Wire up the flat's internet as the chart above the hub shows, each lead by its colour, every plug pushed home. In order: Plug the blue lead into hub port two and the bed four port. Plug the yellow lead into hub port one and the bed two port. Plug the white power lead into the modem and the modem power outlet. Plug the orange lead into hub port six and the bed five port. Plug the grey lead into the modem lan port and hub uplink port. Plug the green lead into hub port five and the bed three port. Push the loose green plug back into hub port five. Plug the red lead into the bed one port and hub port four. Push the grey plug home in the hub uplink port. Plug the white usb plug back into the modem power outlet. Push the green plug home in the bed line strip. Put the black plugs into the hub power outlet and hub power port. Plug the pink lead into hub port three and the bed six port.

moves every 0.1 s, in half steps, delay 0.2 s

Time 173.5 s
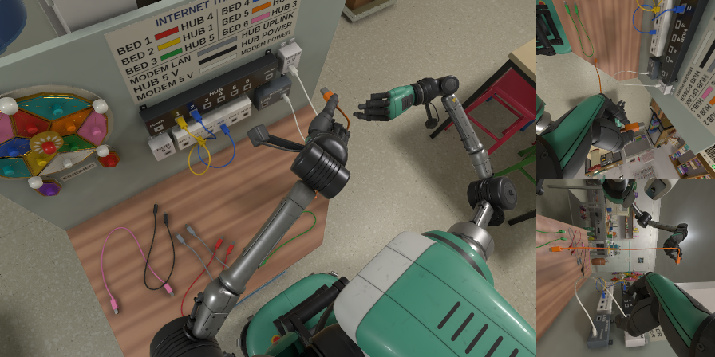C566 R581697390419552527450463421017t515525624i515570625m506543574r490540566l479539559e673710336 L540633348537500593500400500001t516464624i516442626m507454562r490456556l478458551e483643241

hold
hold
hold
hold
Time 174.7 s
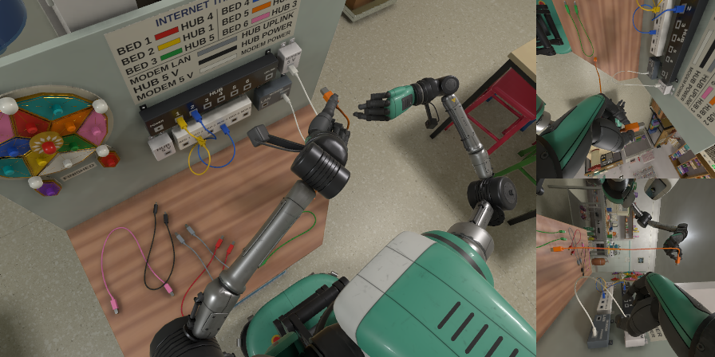C566 R581697390419552527450463421017t515525624i515570625m506543574r490540566l479539559e673710336 L540633348537500593500400500001t516464624i516442626m507454562r490456556l478458551e483643241

R496526486506492497500
R490554473512484496500
R482580460517474493500
R478594451521464493500
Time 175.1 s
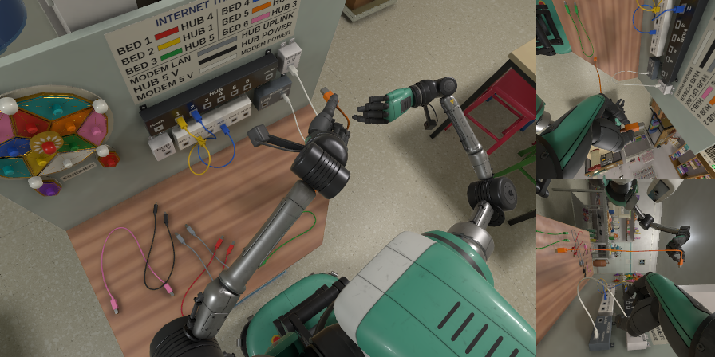C566 R580702387418552524454467417017t515525624i515570625m506543574r490540566l479539559e673711335 L540633348537500593500400500001t516464624i516442626m507454562r490456556l478458551e483643241

R475600439523456494500
R473596431524454498500e478546501
R475590425524452500500
R476584421523450503500
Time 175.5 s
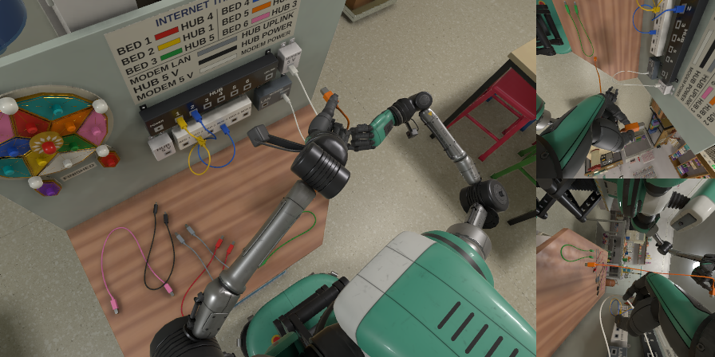C566 R575722375415552509480483404017t515525624i515570625m506543574r490540566l479539559e670719335 L540634348537500593500400500001t516464624i516442626m507454562r490456556l478458551e483643241

R474572419521450505500
R472564421519450507500
R471552430518454509500
R471540440513460508500
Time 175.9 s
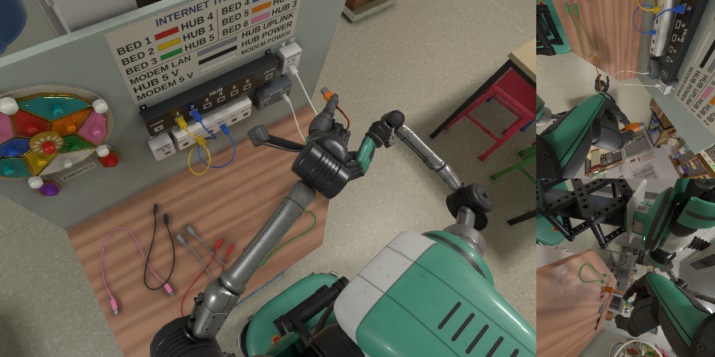C566 R569738357414549486516499401017t515525624i515570625m506543574r490540566l479539559e665727335 L540633348537500593500400500001t516464624i516442626m507454562r490456556l478458551e483643241

R471530454509472507500
R471522468505484503500
R481512483
R493504495500498500500
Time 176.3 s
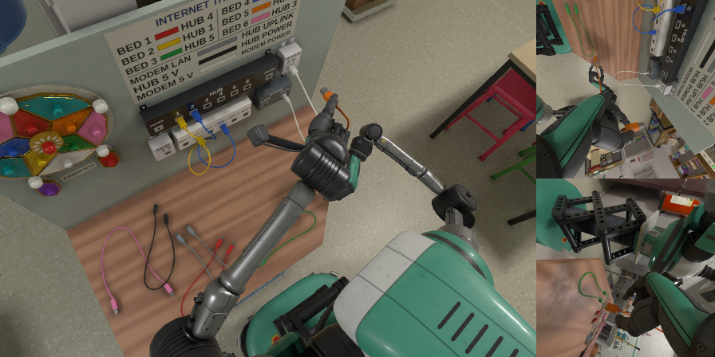C566 R563745346416546471536508407017t515525624i515570625m506543574r490540566l479539559e658733336 L540634348537500593500400500001t516464624i516442626m507454562r490456556l478458551e483643241

hold
hold
R500498500
hold
R498500498
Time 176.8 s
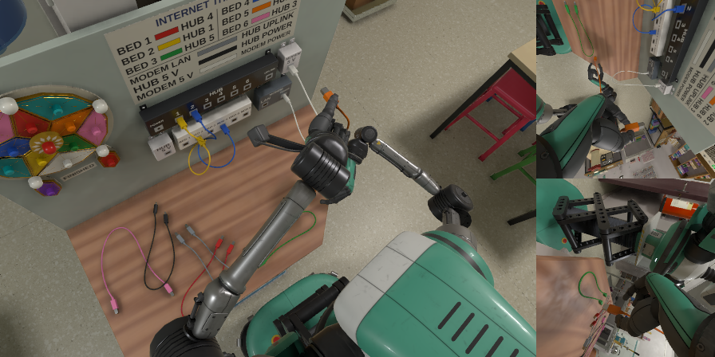C566 R562746345417546470537508408017t515525624i515570625m506543574r490540566l479539559e657734336 L540634348537500593500400500001t516464624i516442626m507454562r490456556l478458551e483643241

R486506498502504500500
R473510496502506500500
R471512492502506500500
R477510493t501502500i500498500
R487506496t501504500i500496500
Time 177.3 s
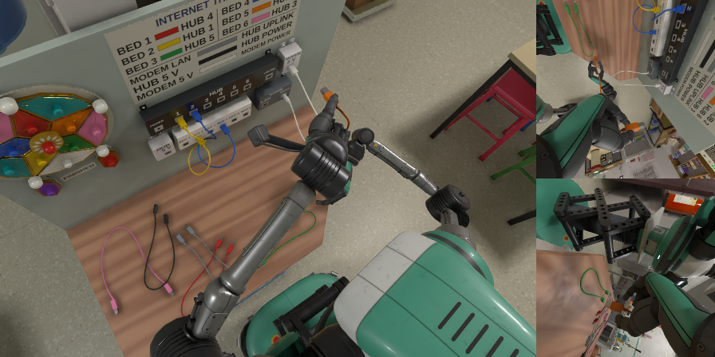C566 R558748345416547473534509406017t515525624i515570625m506543574r490540566l479539559e655735337 L540634348537500593500400500001t516464624i516442626m507454562r490456556l478458551e483643241

Rt500504500i500496500
Rt500503500i500495500
Rt500503500i500495500
Rt500503500i500495500
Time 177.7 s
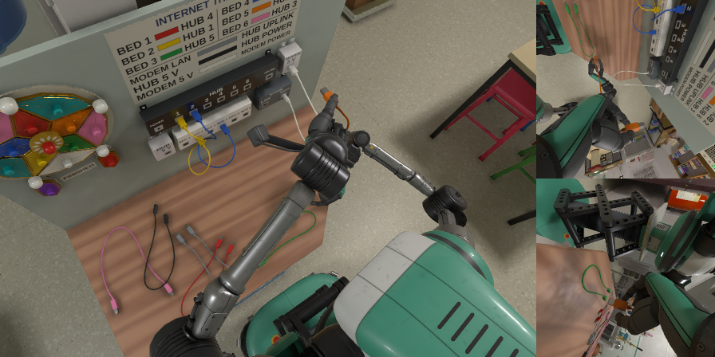C566 R556749344416547474534509406011t515528624i515566625m506543574r490540566l479539559e654736337 L540633348537500593500400500001t516464624i516442626m507454562r490456556l478458551e483643241

Rt500503500i500495500
Rt499503500i500495500
Rt500503500i501495500
Rt500505499i501494498r500500499
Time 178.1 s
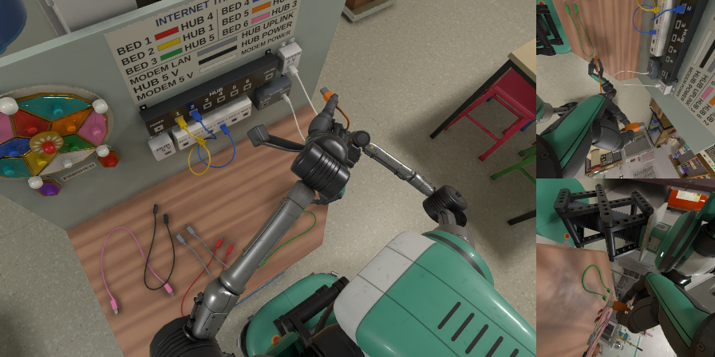C566 R556749344416547474534509406006t515531624i515560626m506544574r490540566l479539559e654736337 L540633348537500593500400500001t516464624i516442626m507454562r490456556l478458551e483643241

Rt502516495i503484494m500500497r500500497l500501498
Rt503526489i504475488l500500497
Rt504528488i505474487m500500497r500500497
Rt503528488i504472486m500500497r500500497l501500498
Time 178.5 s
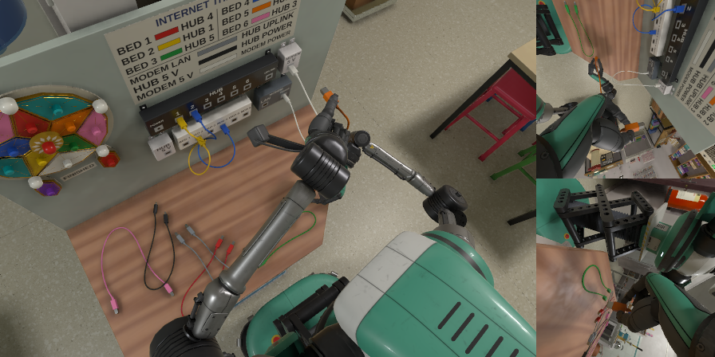C566 R556749344416547474534509406003t515533624i517558625m506544572r490540564l479539558e654736337 L540634348537500593500400500001t516464624i516442626m507454562r490456556l478458551e483643241

Rt504527489m500500497l501501498
Rm500500497r500500497l501501498
Rm500500497r500500497l500500498
hold
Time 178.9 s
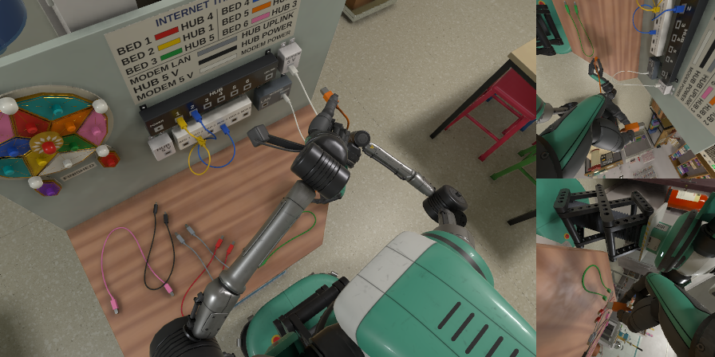C566 R556749344416547474534509406002t515534624i517558625m506544569r491540561l479540555e654736337 L540633348537500593500400500001t516464624i516442626m507454562r490456556l478458551e483643241

Rt505528488m500500497r499501497l500500498
R502496500502500500500 L500504500
R507484505509494495500m500500497l500501498 L490528503
R512468510519488491500 L479558509498500498500e478518489
R512456514528480488500m500501498r500501499l500501499 L465586521497502496500
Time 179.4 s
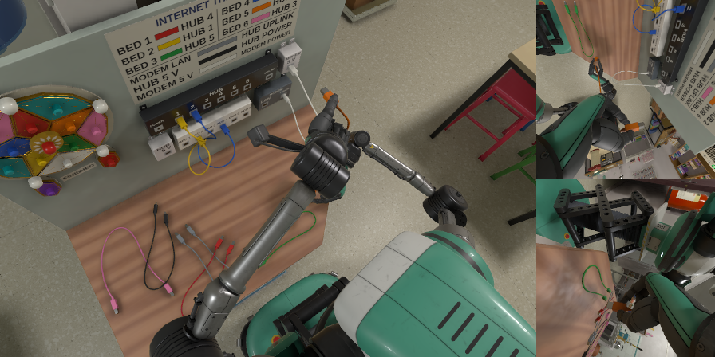C566 R556748344416548474534510407002t515534624i517558625m507544565r490541558l479540552e654735337 L540634348537500593500400500001t516464624i516442626m507454562r490456556l478458551e482644241

R515450516536476484500e472458541 L455602535495502497500
R513442520540472482500e470440545 L451608550495502497500
R511440523539472480500t505528488r500502499l500501499e468428545 L450606558
R510440523539472480500e466424542 L449602562498500498500
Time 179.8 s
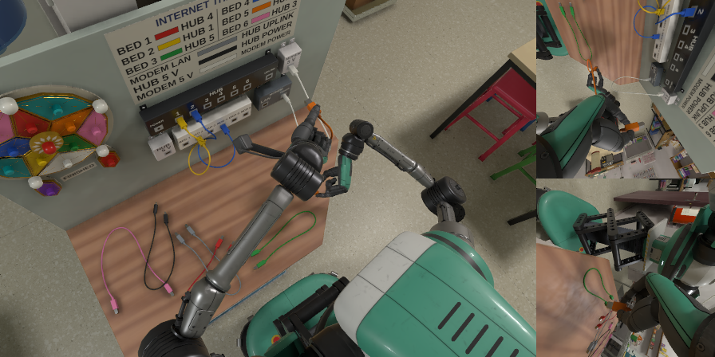C566 R560739348425561474549525417003t515534624i517558625m507545563r490542557l478541551e649726345 L532653354538501592498400502001t516464624i516442626m507454562r490456556l478458551e476652242

R507442521539472480500e467424537 L445600567496500501500t502484494i503516494
R503440522542472482500e473408532 L444592571496500503500t502481493i504519493
R499440522542472482500e479386523 L441586576496500503500t502478491i504522491
R500440524542472482500e484372513 L442570573498498502500t502476489i503525489
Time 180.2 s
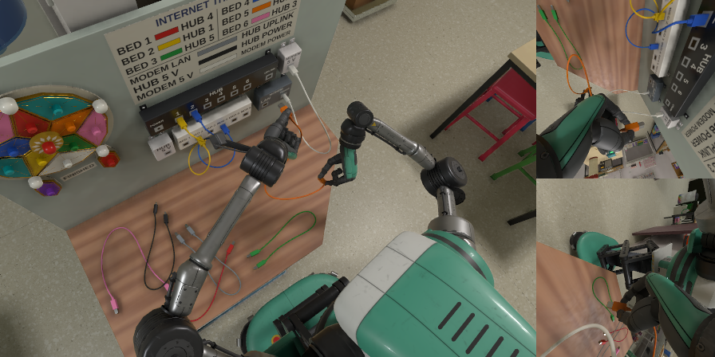C566 R562728353440577480569538438003t515534624i517558625m507545563r490543556l478542550e642709353 L521675367539503592497400505001t516464624i516442626m507454562r490456556l478458551e472661250

R497440523540472482500e484368500 L447556567499498504500t504473488i502527487
R495442523540472482500e479380493 L456536557t505472487i504529486
R492442526542472482500t506528488 L466514546498500502500
R492446527542472482500e472402478 L480506525
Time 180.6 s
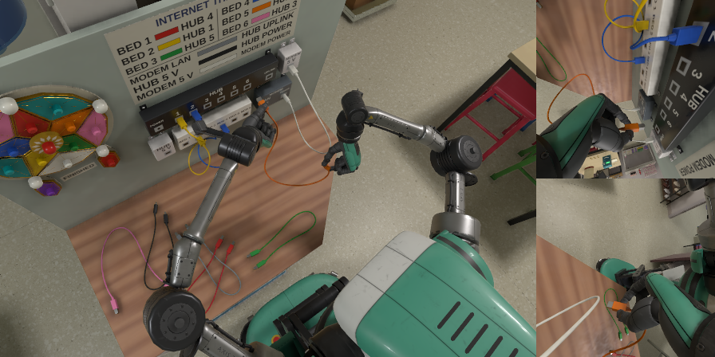C566 R562716358454588494584542466003t515534624i517558625m507545563r490543556l478542550e638683354 L510689382538506592500400506000t515463624i517442626m507454562r490456556l478458551e474669260

R488444528542472482500e473400470
R487446524542472482500e473414468 L502496498t505480492i504522491
R485448524542472482500e471432470 Lt504488496i502514495
R482450529542472482500e475434465
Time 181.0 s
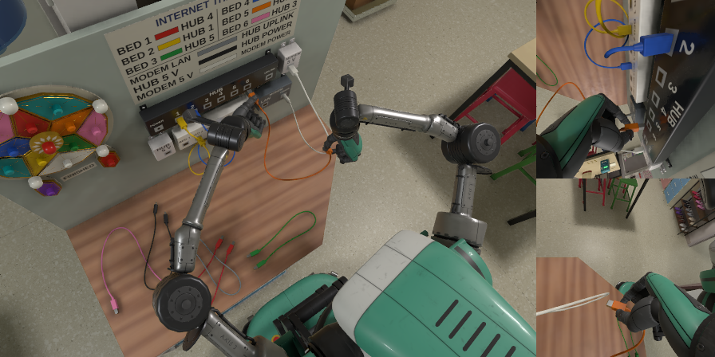C566 R560705365466593512594535497003t518533624i517558625m507545563r490543556l478542550e632664349 L506690387538507592500400507000t515463623i516442626m507454562r490456556l478458551e475670263

R480452531542472482500e476434461 L500498502
R478456530542472482500e478444461 Li502514495
R478460530540472482500e479462471
R478466528536474484500
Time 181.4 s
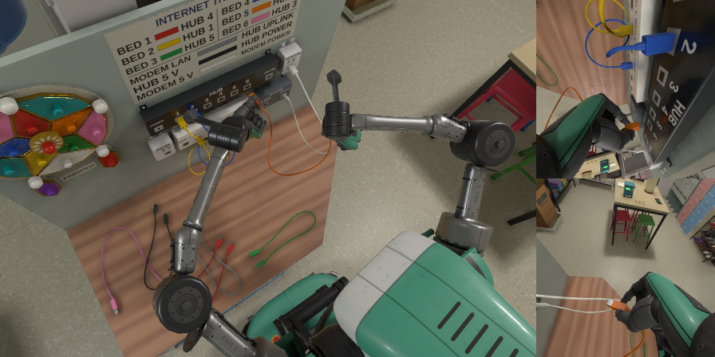C566 R557695372474590534595519525003t518533624i517558625m507545563r490543556l478542550e627651341 L506690387538507592500400507001t517464624i516442626m507454562r490456556l478458551e475670263

R478470528532478487500
R478478532523486490500
R478482532514492496500t502528488
R485490520
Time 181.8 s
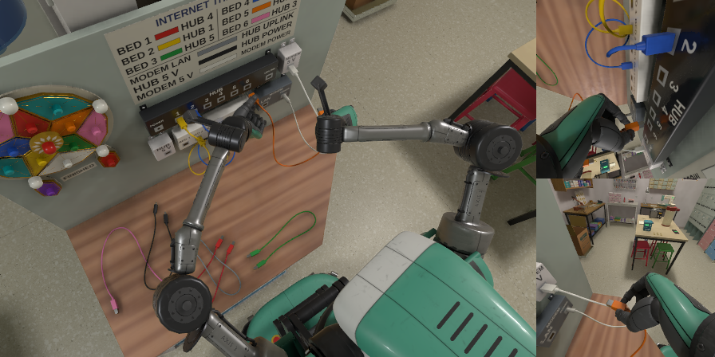C566 R553688379476583551590499543003t518533624i517558625m507545563r490543556l478542550e624647338 L506690387538507592500400507001t517464624i516442626m507454562r490456556l478458551e475670263

Lt500487496
R500500500500500500500
hold
hold
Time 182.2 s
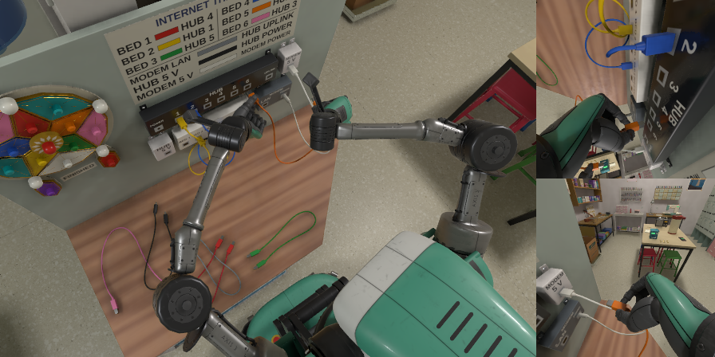C566 R550686383476581553589497545003t518533624i517558625m507545563r490543556l478542550e622647338 L506690387538507592500400507001t517464624i516442626m507454562r490456556l478458551e475670263

hold
hold
hold
hold
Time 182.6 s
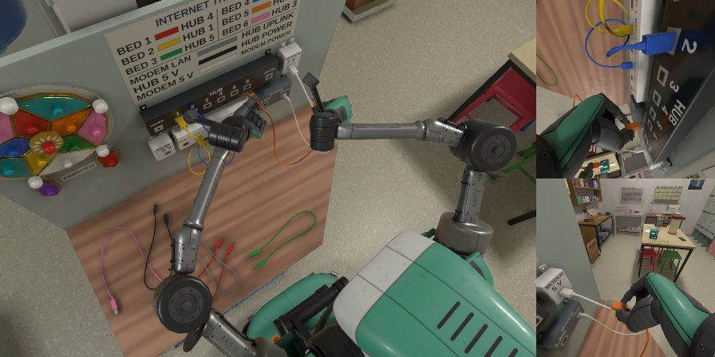C566 R550686383476581553589497545003t518533624i517558625m507545563r490543556l478542550e622647338 L506690387538507592500400507001t516464624i516442626m507454562r490456556l478458551e475670263

hold
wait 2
L499496506501496506500
L498492514502494512500
hold
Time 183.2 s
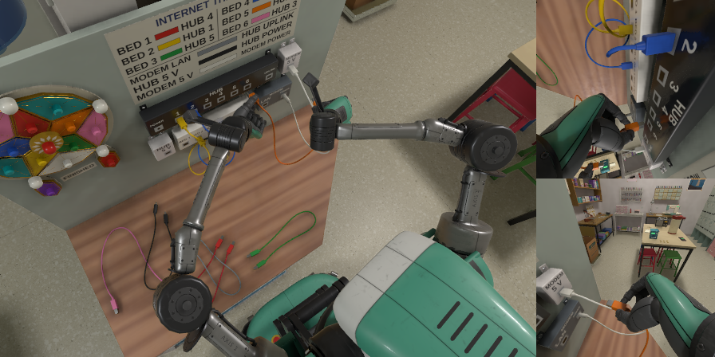C566 R550686383476581553589497545003t518533624i517558625m507545563r490543556l478542550e622647338 L506690387537507593502400507001t516464624i516442626m507454562r490456556l478458551e476670263

hold
hold
hold
hold
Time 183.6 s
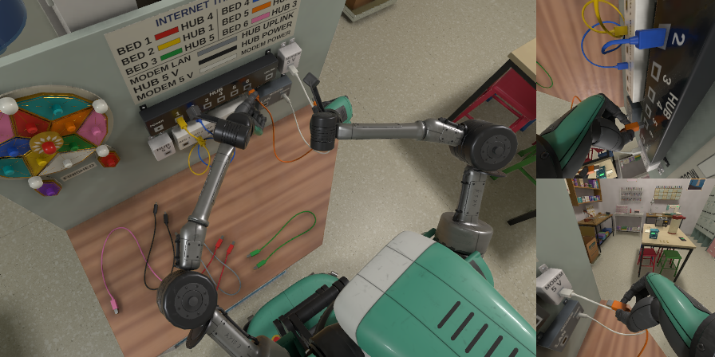C566 R550686383476581553589497545003t518533624i517558625m507545563r490543556l478542550e622647338 L506690389535508593505400507001t516464624i516442626m507454562r490456556l478458551e477668264

L500498500
L500498502500500502500
Rt501528488 L497500505498500502500
L495500507
L495500509
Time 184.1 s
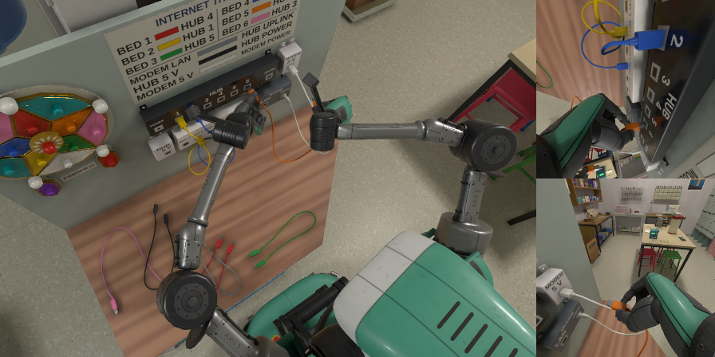C566 R550686383476581553589497545003t518533624i517558625m507545563r490543556l478542550e622647338 L506689389535508593506400506001t516464624i516442626m507454562r490456556l478458551e478668265

L495498509
L493498509
L493498509
hold
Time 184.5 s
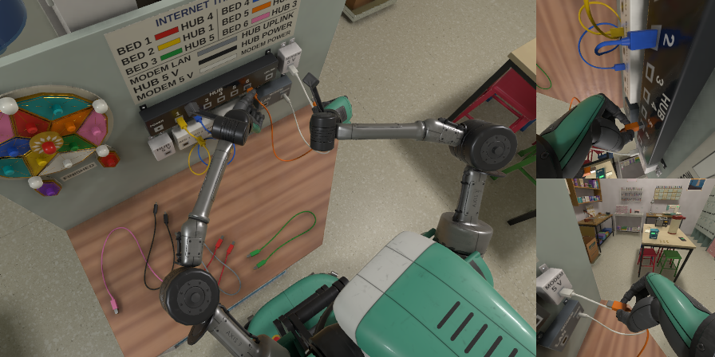C566 R550686383476581553589497545003t516534624i517558625m507545563r490543556l478542550e622647338 L505689391535509593506400507001t516464624i516442626m507454562r490456556l478458551e479669266

Lt501485494i503517493
Lt502482493i504520492
Lt502479491i504523490
Lt502477490i504526488
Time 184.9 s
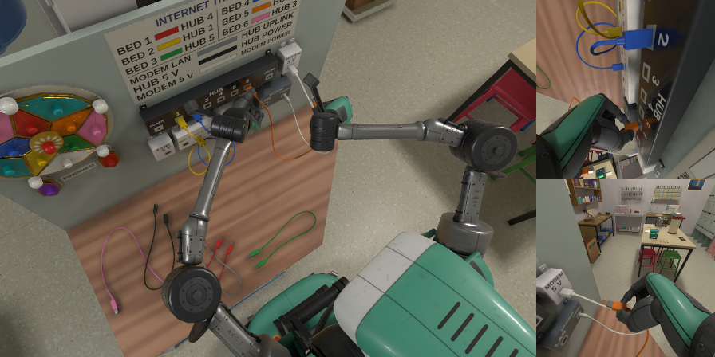C566 R550686383476581553589497545003t516534624i517558625m507545563r490543556l478542550e622647338 L504689392535509593506400507000t516463624i516441626m507454562r490456556l478458551e479669267

Lt502475489i503529486
L494498503t504466482i505538478m500501501
L493500507t505461477i508542473
L491500509t506460476i509543472
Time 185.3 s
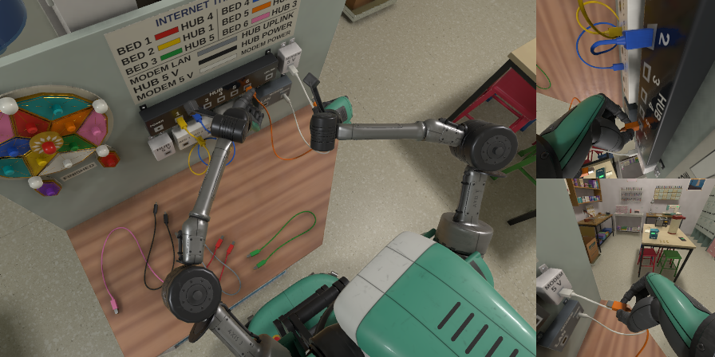C566 R550686383476581553589497545003t516534624i517558625m507545563r490543556l478542550e622647338 L504690392535509593506400507000t516462624i517442626m507454562r490456556l478458551e479669267

L490498512i510543472
L490498514
L490498514
Rt504527488 L488498514
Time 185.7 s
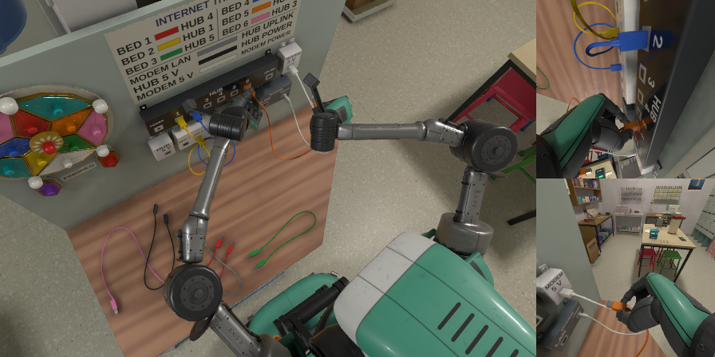C566 R550686383476581553589497545003t516534624i517558625m507545563r490543556l478542550e622647338 L503689393536509593506400507000t515461623i516440626m507455563r490456556l478458551e480670268

L488498514t507463478i510546471
L488500514
hold
hold
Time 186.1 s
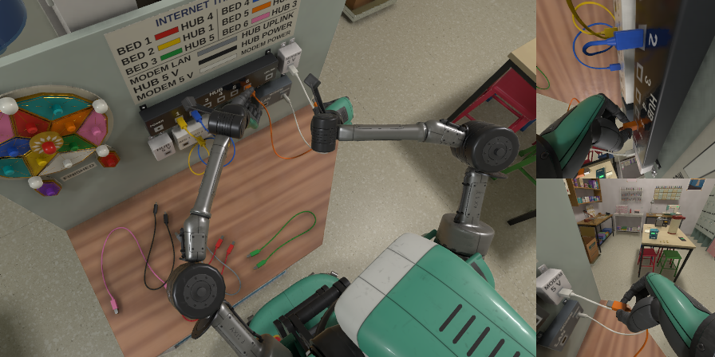C566 R551686382476581553589497545003t517534624i517558625m507545563r490543556l478542550e622647338 L503689393536510593506401508000t514459622i515439626m507455563r490456556l478458551e480670269

L493500507
L496500501t505472485i507537481
Lt501490496i502514496
Lt499500500i500499500
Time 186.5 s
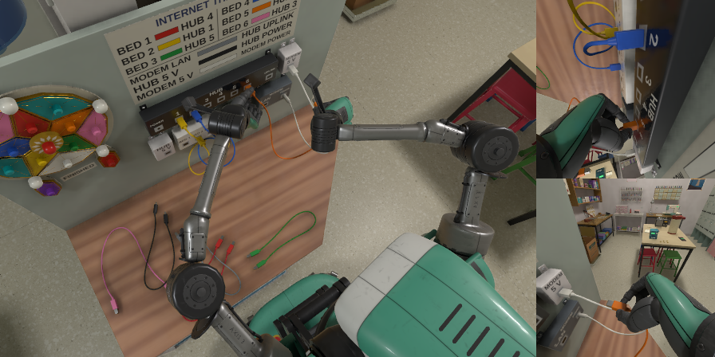C566 R550686383476581553589497545003t517534624i517558625m507545563r490543556l478542550e622647338 L503689393536509593506400508000t515460622i515439626m507455563r490456556l478458551e480670268

Lt499500500i500498500
L496500503t500501500i500498500
Lt501502499i500498499
Lt501506500i499496499m500500502r500501501l500501501
